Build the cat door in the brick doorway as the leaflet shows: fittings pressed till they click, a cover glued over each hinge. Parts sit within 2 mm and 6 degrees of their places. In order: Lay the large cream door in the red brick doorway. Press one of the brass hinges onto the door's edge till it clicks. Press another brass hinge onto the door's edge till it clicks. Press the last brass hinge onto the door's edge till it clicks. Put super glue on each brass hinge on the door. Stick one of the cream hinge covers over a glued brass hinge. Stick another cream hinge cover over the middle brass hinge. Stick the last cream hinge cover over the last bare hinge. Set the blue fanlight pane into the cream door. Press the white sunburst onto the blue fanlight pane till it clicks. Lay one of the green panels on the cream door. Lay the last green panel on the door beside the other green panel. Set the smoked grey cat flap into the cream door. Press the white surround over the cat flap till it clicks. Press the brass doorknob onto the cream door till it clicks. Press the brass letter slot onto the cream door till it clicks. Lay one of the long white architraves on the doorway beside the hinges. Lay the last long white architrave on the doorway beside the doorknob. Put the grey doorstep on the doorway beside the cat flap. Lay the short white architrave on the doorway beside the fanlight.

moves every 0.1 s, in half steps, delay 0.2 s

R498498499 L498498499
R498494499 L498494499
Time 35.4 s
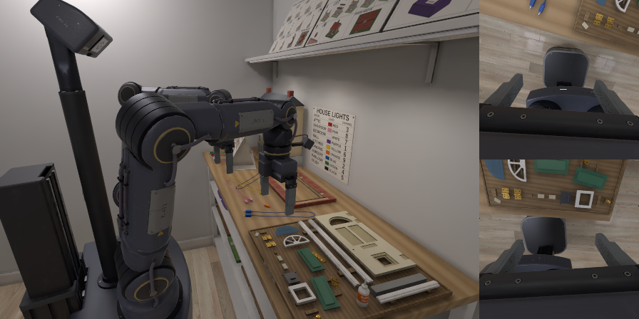C518 R519579405500600500540500409110e464515349 L481576468500600500541500409110e405514488

R498480499e500482500 L498480499e500482500
R498462499e500464500 L498462499e500464500
R498452499e500456500 L498452499e500456500
R498448499e500458500 L496448499e500458500
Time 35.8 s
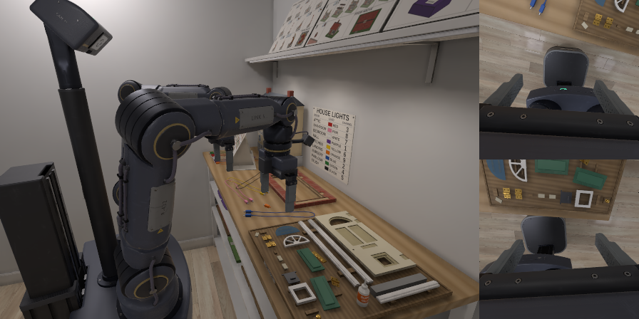C518 R519574405500600500540500409110e464511349 L481571468500600500541500409110e405510488

R498454499e500460500 L498454499e500460500
R496462499e500460500 L498462499e500460500
R496472499e502460501 L498472499e502458501
R498488499
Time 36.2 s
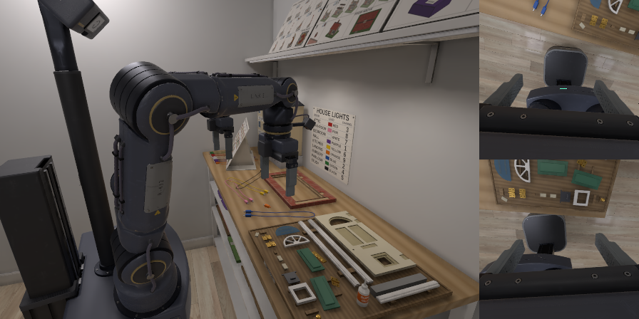C518 R519564405500600500540500409110e464502349 L481561468500600500541500409110e405501488

hold
hold
hold
hold
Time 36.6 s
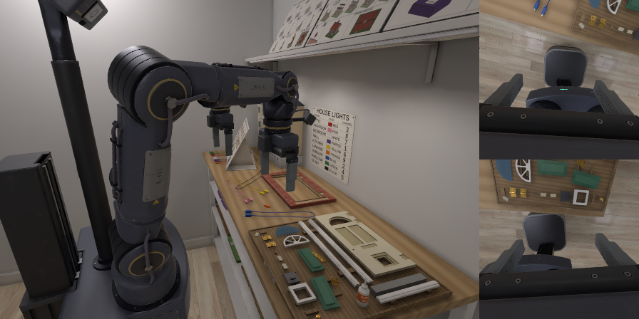C518 R519563405500600500540500408110e465499349 L481560468500600500541500409110e405498488

B501500501
B506503510
B514507525
B522511540
B530515553
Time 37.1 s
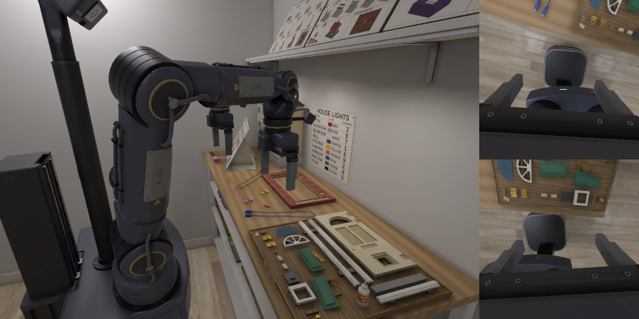C518 R519563407500600500542500409110e466499351 L481559469500600500542500409110e405498488

B535518561
B538520569
B537520568
B535519564
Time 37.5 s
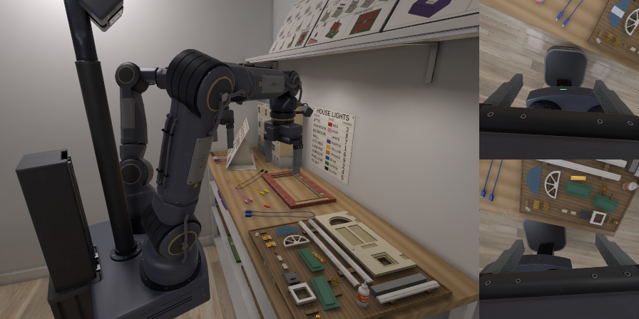C518 R528563440500600500557500418110e488499379 L479560495500600500557500418110e400498501

B531516555
B523512542
B516508528
B507503512
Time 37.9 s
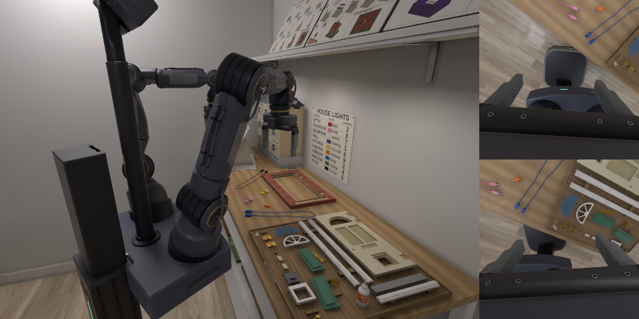C518 R530563476500600500571500430110e500499405 L471560520500600499571500430110e393498511

hold
hold
hold
hold
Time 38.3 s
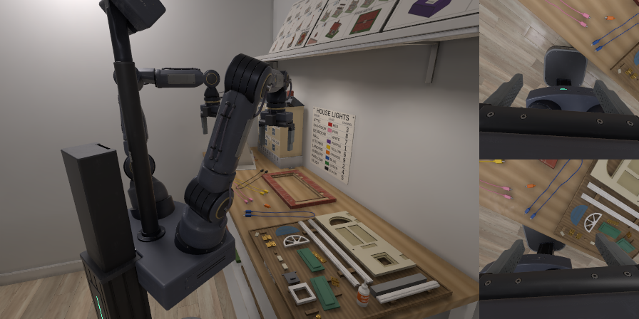C518 R529563482500600500573500432110e502499408 L469560524500600500574500432110e392498512

hold
hold
hold
R508508494500496500460 L485498506
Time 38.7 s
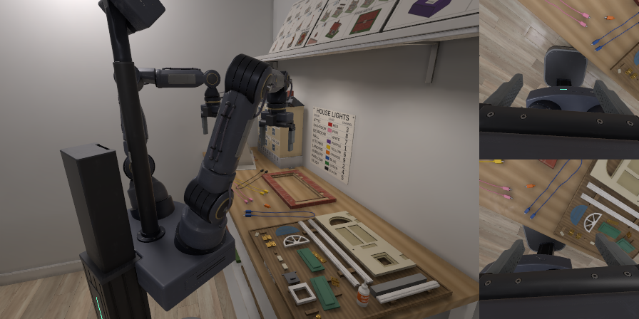C518 R530563482500600500573500432110e502499408 L469560524500600500574500432110e392498512

R521520487500490500460 L467498517
R539536478500482500460 L443498534
R555550468500476500460 L423498545
R565560463500472500460 L411496551
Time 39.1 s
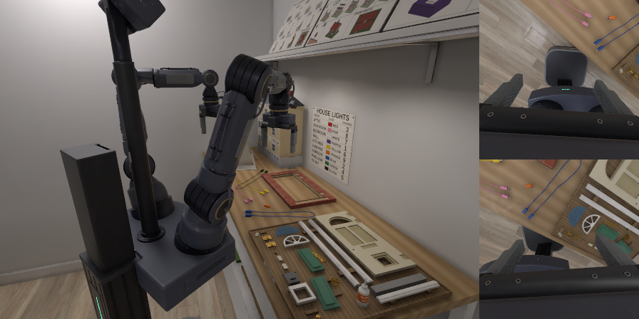C518 R532565480500600500576500435103e502500408 L466560526500600500574500432110e390498511

R569564461501470498460 L406496554
R569562461501470498460 L407496555
R570564459500468500472 L406496557
R572564461500468500500 L408498554
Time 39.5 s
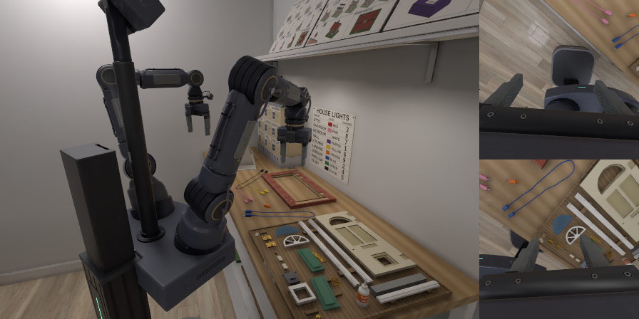C518 R548580472500600500589500454049e506501409 L446559539500600499574499432110e374499503

R572564461500468497500 L412498549
R570562459500470497500 L437496536
R570562459501470498500 L461496522
R573566459501468498500 L481498510
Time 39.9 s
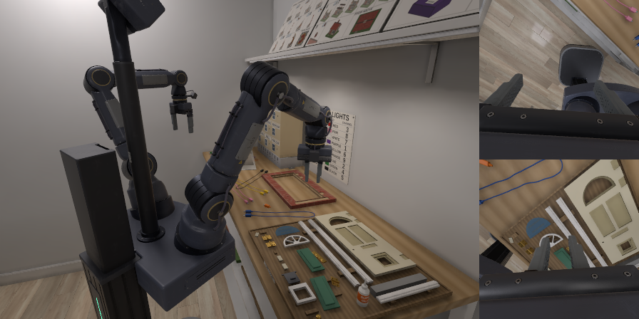C518 R564594464500600500597500477028e515505412 L427559550500600499574499432110e369500497

R572564461501468498500
R570562462500470500500
R569562464500470500500
R566560464500470497500
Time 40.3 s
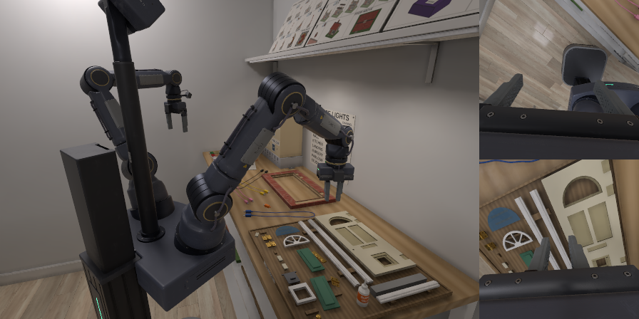C518 R578607456499600500600501498028e523511414 L423558552500600499573500432110e368500497

R559554466500474497500
R545540475501480498500
R526522485501488498500
R511508493
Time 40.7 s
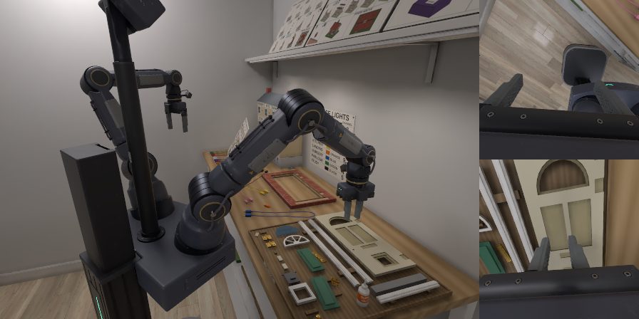C518 R594622447499600500598501522028e537523414 L424558552500600500574500432110e368500497

hold
R498498499
hold
hold
hold
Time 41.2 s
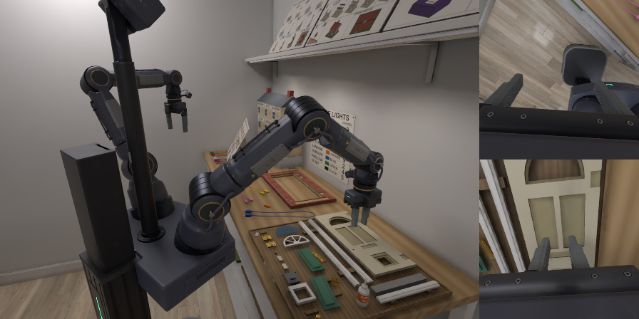C518 R597624446500600500597500525028e538524414 L424558552500600500574500432110e368500497

R497496500 L496498499
R497496500500498500500
hold
R497498500 L496500499
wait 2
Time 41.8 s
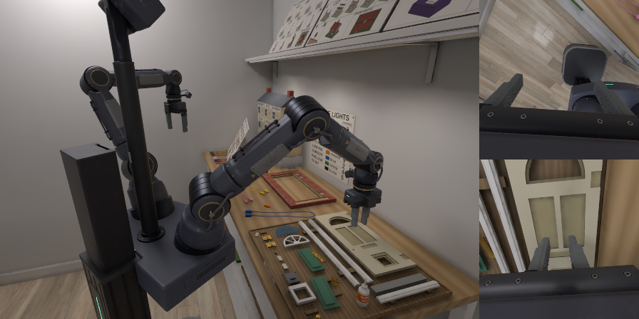C518 R597624446500600500597500526028e538524414 L423558552500600500574500432110e368500497

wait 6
R498508499
R498522499
R498536499
R498544499500502500500
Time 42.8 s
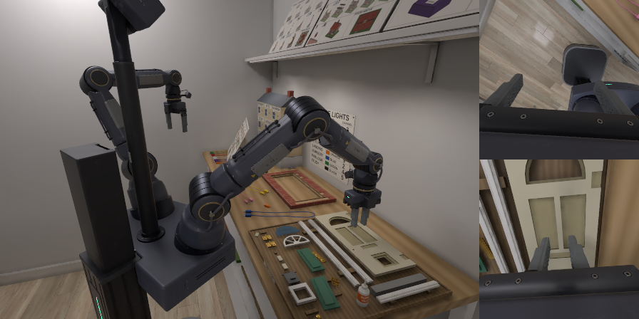C518 R597625446500600500597500526028e538524414 L423558552500600500574500432110e368500496

R500540500
R498532499
R498518499
R498510499
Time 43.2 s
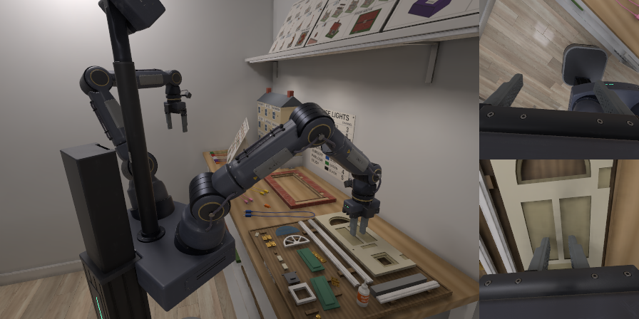C518 R597634446500600500597500525028e541529415 L423558552500600500574500432110e368500496

hold
R498500499
R497498500500500500472
hold
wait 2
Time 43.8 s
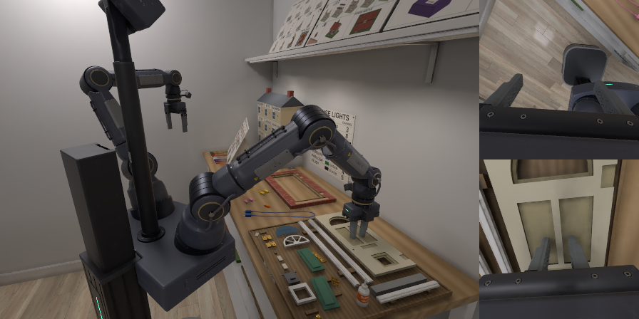C518 R597637446500600500597500525028e542530416 L423558552500600500574500432110e368500496

hold
hold
hold
hold
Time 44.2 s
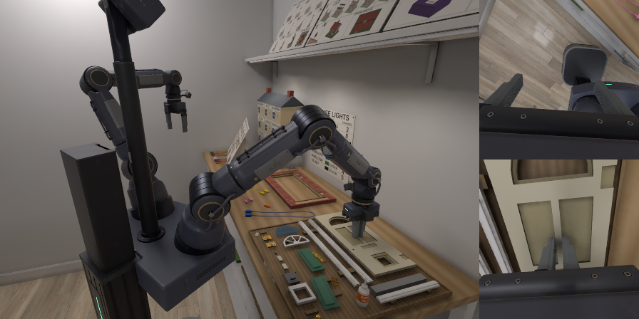C518 R597636446500600500597500525010e542530416 L423558552500600500574500432110e368500496

R498492499
R498484499
R498470499
R497462500
R497466500
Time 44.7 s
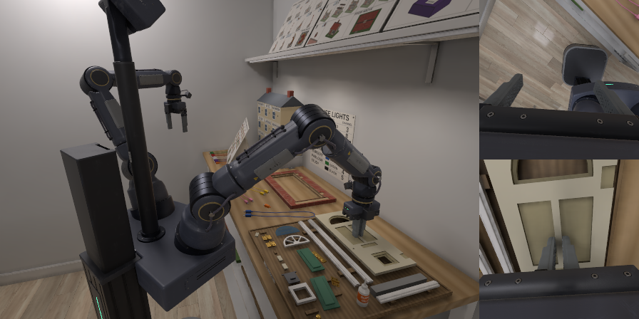C518 R597635446499600500597500525009e542530415 L423558552500600500574500432110e368500496

R498476499
R498488499
hold
R498496499498500499500
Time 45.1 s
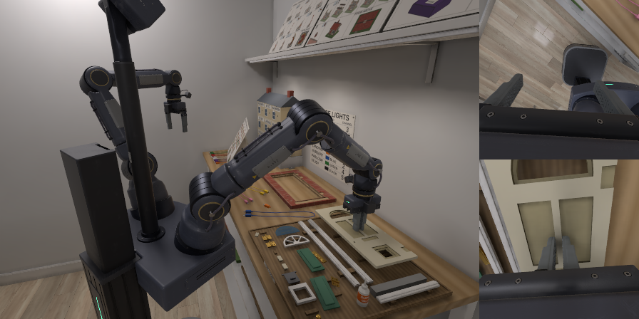C518 R597629446500600500597500525009e540527415 L423558552500600500574500432110e368500496

hold
hold
B501501501
B505508508
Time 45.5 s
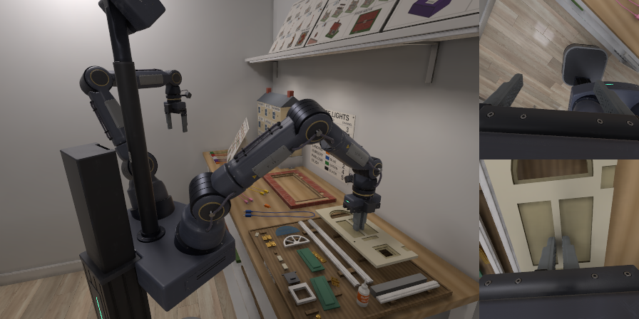C518 R597629446500600500597500525009e539526415 L423558552500600500574500432110e368500496

B513519521
B521531534
B526540542
B527544546
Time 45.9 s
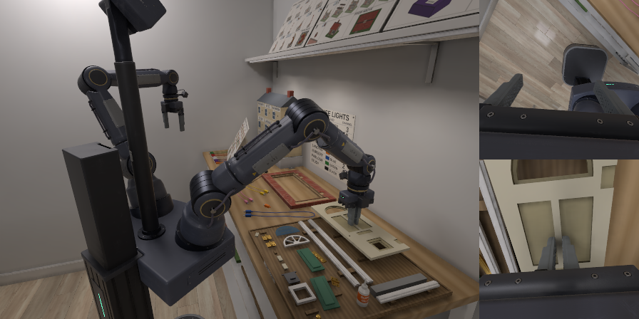C518 R595629459500600500596500529009e539526423 L417558558500600500576500435110e366500499

B525539542
B519529532
B512517520
B506508510
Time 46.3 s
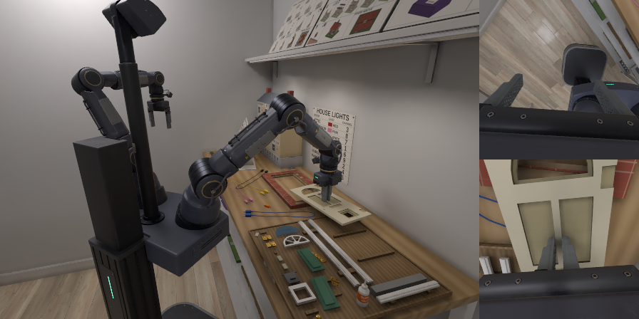C518 R585628503500600499591500542009e535526458 L395559578500600499584500446110e352500511

B511509513
B523518525
B533527537
B539532543
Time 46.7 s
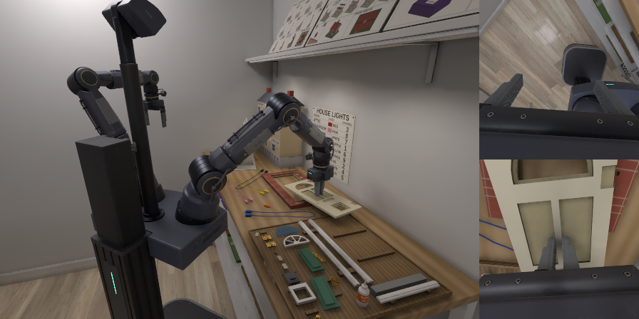C518 R581629520500600501588500547009e532526478 L387558582500600500587500451110e346500517

B538532543
R500498496 B533528538
B524520528
B511509513
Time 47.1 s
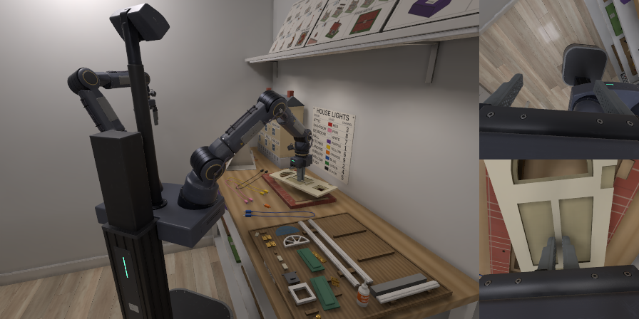C518 R569629564500600499582500558009e526526514 L368559601500600499593500463110e337500529

hold
L504496491
hold
hold
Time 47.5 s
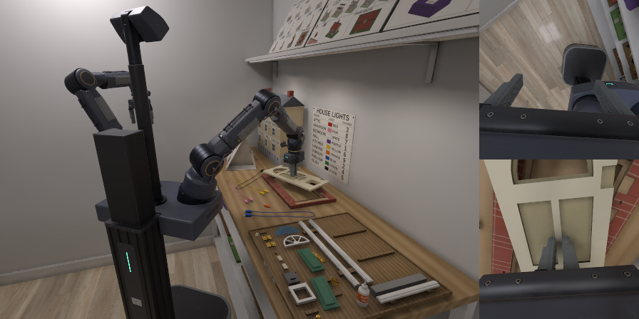C518 R566629569500600500580500560009e525526519 L365558602500600500594500465110e335500530

hold
hold
hold
E496500
